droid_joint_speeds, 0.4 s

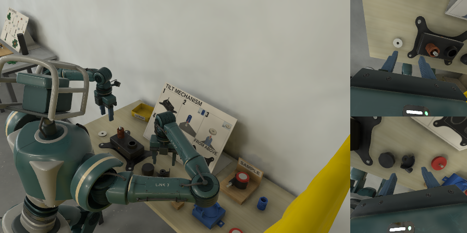R joints 97 59 -81 126 -77 100 -146, 348 -217 106, 0 0 -100, 57 -82 0, 66. L joints 104 46 -82 118 107 -101 68, 370 161 142, 0 0 -100, -10 -100 0, 56. Torso joints 255. Base. Camera -284 -748 926, 64 50 -58, 64 -77 5

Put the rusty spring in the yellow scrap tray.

[-0.05, 0.54, 0.01, -0.28, -0.14, 0.09, 0.23, 0.40, -0.07, -0.55, -0.11, -0.20, -0.12, 0.17, 0.30, 0.52, 0.001, 0.000, 0.000, 0.000]
